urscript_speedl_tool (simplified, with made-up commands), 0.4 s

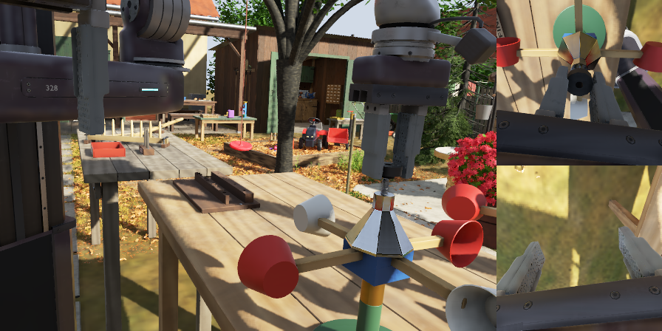R -155 27 247, 0 100 0, 77 0 63, 94. L 168 85 437, 0 100 1, -97 0 -25, 30. Base. Camera 349, 1 21 98, 100 -5 0

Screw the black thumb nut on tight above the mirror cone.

right: speedl(in_tool([0.000, 0.000, 0.000, 0.00, 0.00, 0.00]), a=5)
right: rq_move(0)
left: speedl(in_tool([0.002, 0.001, 0.020, 0.00, 0.00, 0.00]), a=5)
left: rq_move(201)
set_base([0.000, 0.000, 0.000])
